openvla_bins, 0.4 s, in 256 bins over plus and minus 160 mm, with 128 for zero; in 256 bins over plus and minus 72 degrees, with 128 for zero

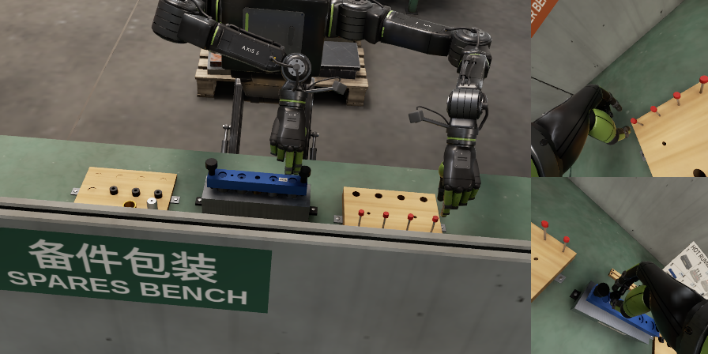R 63 -27 1387, -6 73 68, -8 67 -73, 12, tips 16 32 124, 24 59 126, 6 59 125, -11 43 56, -22 42 51. L 393 60 1321, -4 74 67, 8 -67 74, 20, tips 15 -22 125, 15 -72 125, 6 -43 75, -10 -40 66, -22 -39 60. Base. Camera 1869, 4 -73 -68

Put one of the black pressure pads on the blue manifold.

128 138 138 128 128 128 0 128 128 128 128 128 128 128 128 128 128 128 128 128 128 128 127 128 128 128 128 128 54 128 128 128 128 128 128 128 128 128 128 128 128 128 128 128 128 128 128
